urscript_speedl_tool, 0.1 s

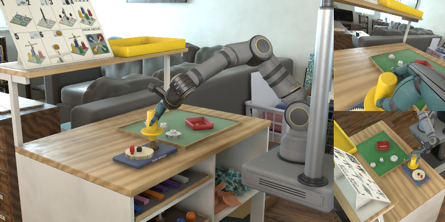R -51 412 1398, -55 83 9, 15 0 99, 30, tips 12 17 104, 21 59 105, 4 61 105. Camera 533, 0 26 97, 100 1 0

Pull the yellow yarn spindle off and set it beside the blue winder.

speedl(in_tool([0.000, 0.000, 0.000, 0.00, 0.00, 0.00]), a=5)
rq_move(207)
set_thumb([0.000, 0.000, 0.000])
set_index([0.000, 0.000, 0.000])
set_middle([0.000, 0.000, 0.000])
